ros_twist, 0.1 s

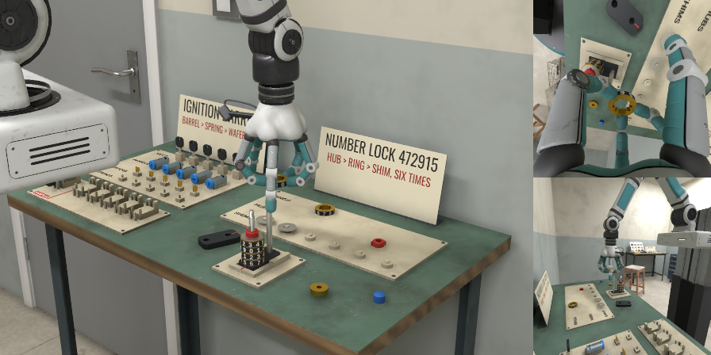R 522 32 131, 0 0 -100, 89 -46 0, 33, tips 0 -24 132, 90 -30 145, 15 20 132, -15 20 132, -89 -29 145. Base. Camera -225 -894 593, 58 74 -35, 78 -62 -1

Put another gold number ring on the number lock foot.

twist: {linear: {x: -0.074, y: -0.010, z: 0.003}, angular: {x: 0.00, y: 0.00, z: 0.69}}
gripper: {position: 0.019}
thumb: {thumb_x: 0.000, thumb_y: 0.000, thumb_z: 0.000}
index: {index_x: 0.000, index_y: 0.000, index_z: 0.000}
middle: {middle_x: 0.000, middle_y: 0.000, middle_z: 0.000}
ring: {ring_x: 0.000, ring_y: 0.000, ring_z: 0.000}
little: {little_x: 0.000, little_y: 0.000, little_z: 0.000}
cmd_vel: {linear: {x: 0.000, y: 0.000}, angular: {z: 0.00}}
